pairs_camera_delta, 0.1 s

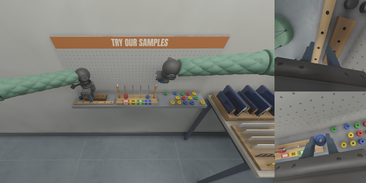R 166 -78 754, 0 18 98, 100 0 0, 31. L -333 49 826, 0 72 70, 0 -70 72, 34. Base. Head 0 44. Camera 672, 0 -72 -70

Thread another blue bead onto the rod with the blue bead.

R: position x=-46 y=-6 z=-9 rotation rx=+0.0 ry=+0.1 rz=+0.0 grip=-7 | L: position x=+0 y=+0 z=+0 rotation rx=+0.0 ry=+0.0 rz=-0.1 | base forward=+0 left=+0 turn_left=+0.0 | head pan=+0.1 tilt=+0.0
